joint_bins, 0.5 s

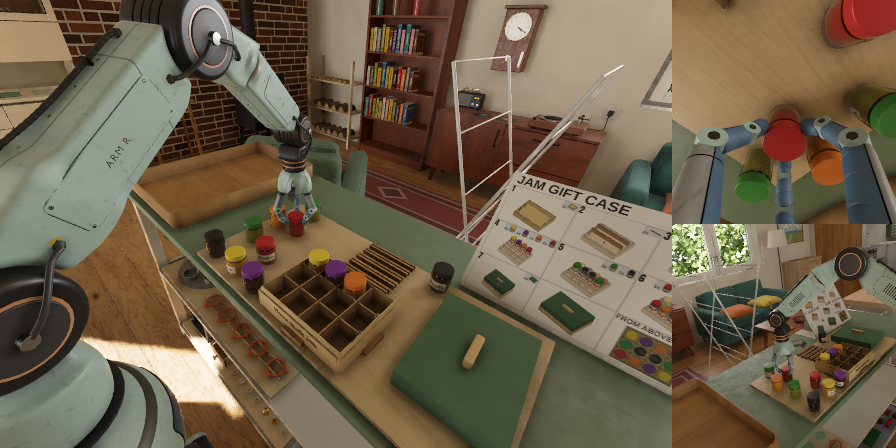R joints -20 40 84 -4 50 -83, 528 199 72, 0 0 -100, -26 97 0, 41, tips 0 -27 146, 25 14 146, -25 15 146. Torso joints 283. Base. Camera 60 -373 533, 62 56 -55, 68 -73 4

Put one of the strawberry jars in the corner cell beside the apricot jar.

136 97 130 130 156 118 47 128 127 129 128 128 128 128 128 128 128 128 128 128
